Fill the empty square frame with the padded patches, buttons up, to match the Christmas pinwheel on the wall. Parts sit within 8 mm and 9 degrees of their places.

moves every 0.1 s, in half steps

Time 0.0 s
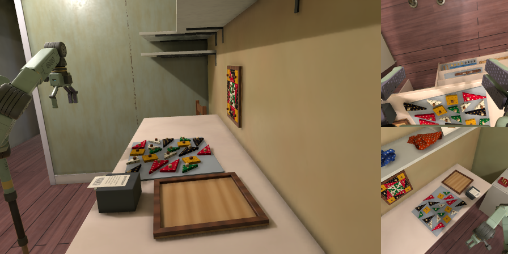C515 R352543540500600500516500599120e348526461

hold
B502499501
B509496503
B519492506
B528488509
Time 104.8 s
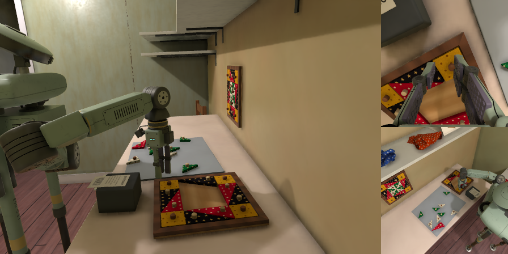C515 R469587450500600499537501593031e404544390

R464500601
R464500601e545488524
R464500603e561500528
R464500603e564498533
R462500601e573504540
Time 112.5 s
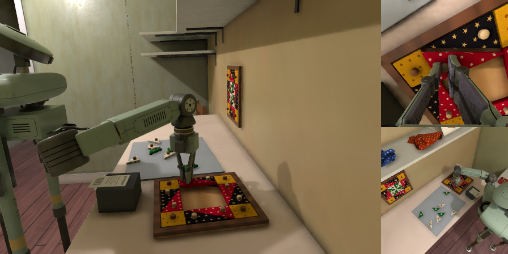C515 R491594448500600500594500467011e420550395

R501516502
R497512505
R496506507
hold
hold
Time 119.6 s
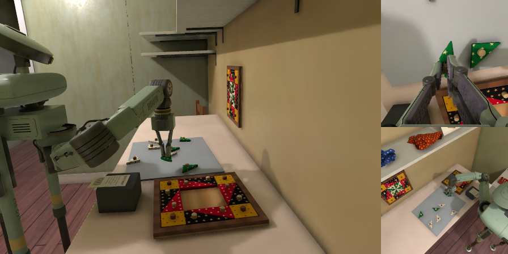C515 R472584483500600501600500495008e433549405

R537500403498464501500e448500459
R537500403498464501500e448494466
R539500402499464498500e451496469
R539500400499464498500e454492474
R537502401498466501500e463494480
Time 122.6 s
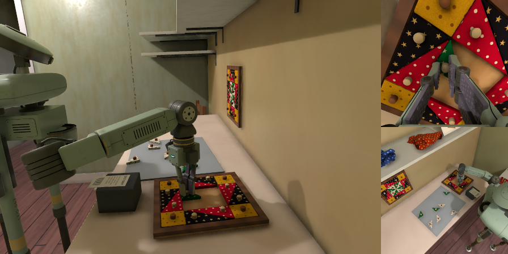C515 R491597432500600500577500564016e413555389

hold
hold
hold
R501480502
R499462504
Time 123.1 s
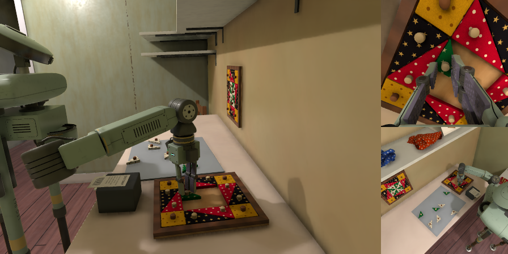C515 R491594432500600500577500564023e413554390

R495460516
R491468532500498500509
R485478555
R479486575
R474494592
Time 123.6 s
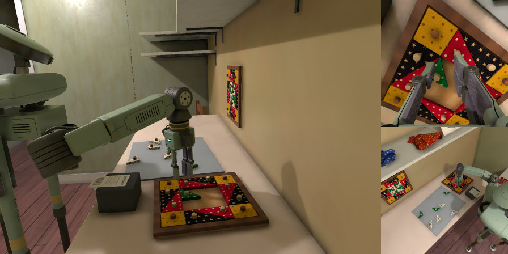C515 R487587445500600500576500564032e416550393

R470496601
R471500603500498500500
R472500600
R472500600
R471500603
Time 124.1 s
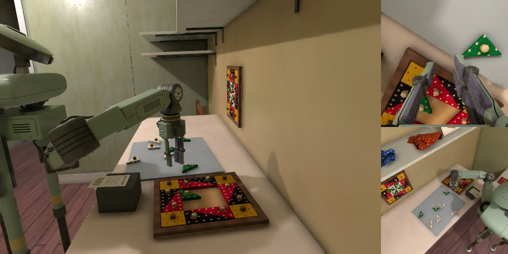C515 R479587472500600499576500565032e425544400

R469500605
R471500603
R472500600502498499500e558502553
R471500603e562508559
R470502601e551492566
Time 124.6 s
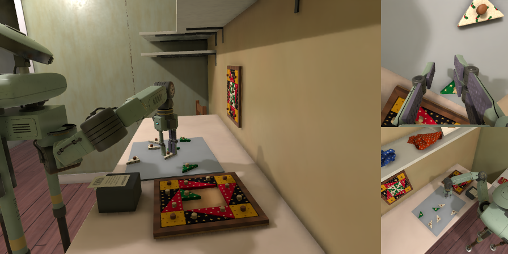C515 R471587500500600500575500566032e439542415

R471500603e554496574
R471500603501498502500e559510578
R473500602e550504583
R472500600e538494585
R469498604e543510593
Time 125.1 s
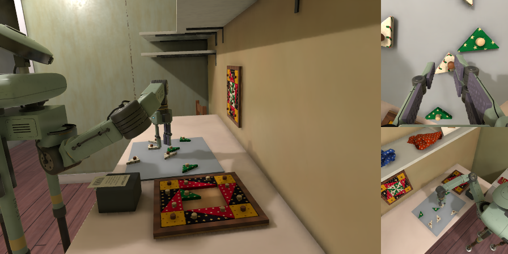C515 R463587528500600499575501566032e452540437

R471500603502498499500e540516597
R473502602e527504594
R470500601
R470500601
R471502603
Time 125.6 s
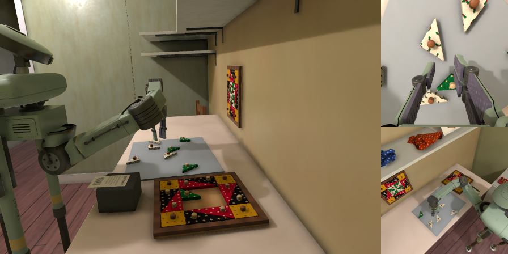C515 R455587555500600499574501567032e459541463

R471502603502498499500
R472504594
R478510584
R482514566
R489516545
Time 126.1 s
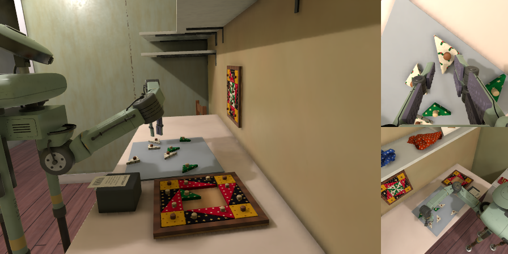C515 R448590577500600500574501568032e457541487

R494512523
hold
R500500500500498500500
hold
hold
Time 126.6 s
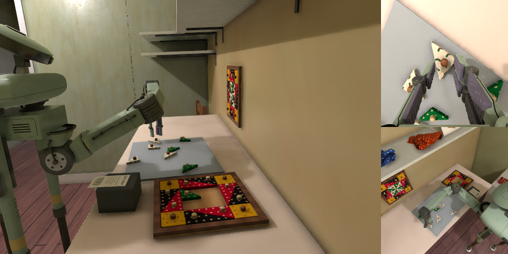C515 R448591579500600500573500568032e457542490

R502516499502502499500
R502530499502502499483
R502530499
R500520500
R500510500
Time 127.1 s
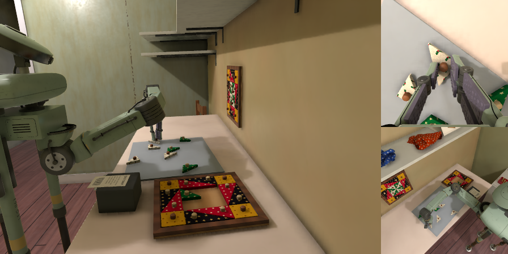C515 R448596579500600500574500568020e458544489

R500504500
hold
R500500500498500501493
hold
R500500500500500500500
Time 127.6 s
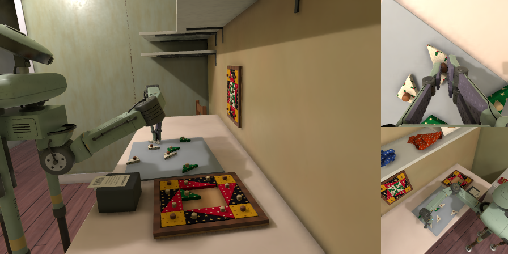C515 R448597579500600500574500568008e458545490

hold
hold
hold
R500474500
R501450498
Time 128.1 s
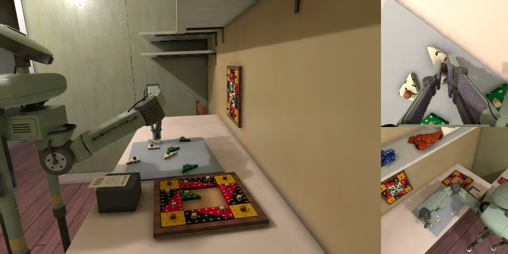C515 R448593579500600500574500567008e458544489

R505444484
R510456465
R520470444
R529480422
R534492406
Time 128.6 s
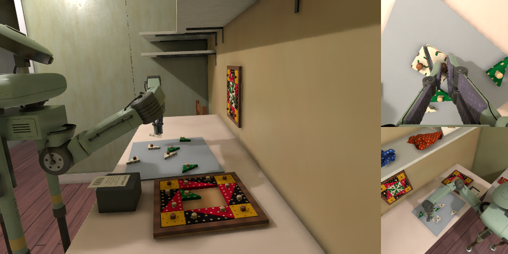C515 R453584565500600500574500568008e458539478

R536498399
R537500397
R537500395
R539500394498502501500
R537502397
